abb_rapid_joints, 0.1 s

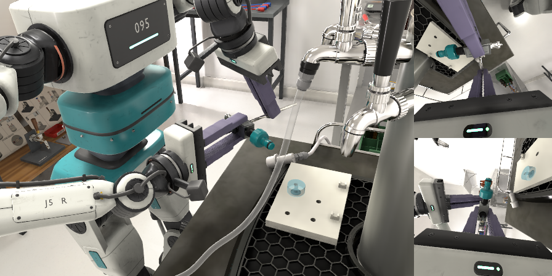R joints 64 72 -93 125 19 24 -45, 391 -51 1053, 26 96 -1, 0 -1 -100, 26. L joints 118 -1 -103 89 104 -100 145, 429 20 1063, 22 38 -90, -87 49 0, 5. Torso joints 378. Base. Camera 652 -597 1417, -44 72 -54, 87 48 -7
T_ROB_R: MoveAbsJ [64.0,71.6,-92.5,125.2,19.1,24.0,-44.8], vmax, fine, tool0;
T_ROB_R: g_MoveTo 25.7;
T_ROB_L: MoveAbsJ [118.1,-1.3,-102.7,88.7,104.0,-100.1,144.9], vmax, fine, tool0;
T_ROB_L: g_MoveTo 5.1;
Set_torso [377.8];
Set_base [0.0,0.0,0.0];

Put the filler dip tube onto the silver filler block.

T_ROB_R: MoveAbsJ [64.0,71.7,-92.5,125.3,19.2,24.0,-44.8], vmax, fine, tool0;
T_ROB_R: g_MoveTo 0.0;
T_ROB_L: MoveAbsJ [118.0,-1.6,-102.7,88.4,104.0,-100.3,145.0], vmax, fine, tool0;
T_ROB_L: g_MoveTo 0.1;
